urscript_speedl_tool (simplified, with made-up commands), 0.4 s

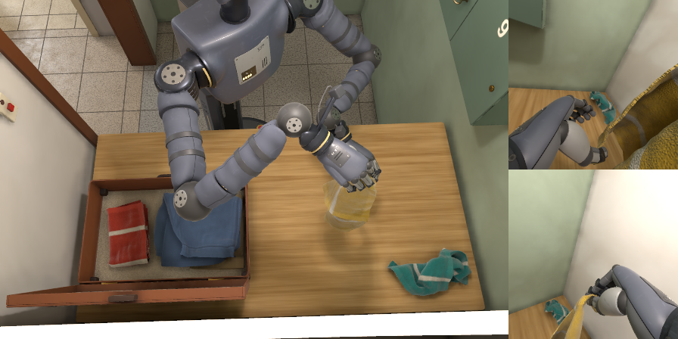R 240 845 304, 55 84 -6, 54 -41 -74, 0, tips 14 45 124, 22 53 126, 3 50 126, -12 47 122, -28 49 109. L 303 1161 393, -1 56 -83, -100 0 2, 60, tips 15 -9 124, 21 -84 126, 4 -84 126, -13 -85 122, -28 -87 109. Base. Camera 1402, -2 94 35, 100 2 0

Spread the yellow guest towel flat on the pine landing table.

right: speedl(in_tool([0.000, 0.000, 0.000, 0.00, 0.00, 0.00]), a=5)
right: rq_move(255)
right: set_thumb([0.000, 0.000, 0.000])
right: set_index([0.000, 0.000, 0.000])
right: set_middle([0.000, 0.000, 0.000])
right: set_ring([0.000, 0.000, 0.000])
right: set_little([0.000, 0.000, 0.000])
left: speedl(in_tool([-0.021, 0.036, -0.013, 0.25, 0.00, -0.17]), a=5)
left: rq_move(95)
left: set_thumb([0.000, 0.000, 0.000])
left: set_index([0.000, 0.000, 0.000])
left: set_middle([0.000, 0.000, 0.000])
left: set_ring([0.000, 0.000, 0.000])
left: set_little([0.000, 0.000, 0.000])
set_base([0.000, 0.000, 0.000])
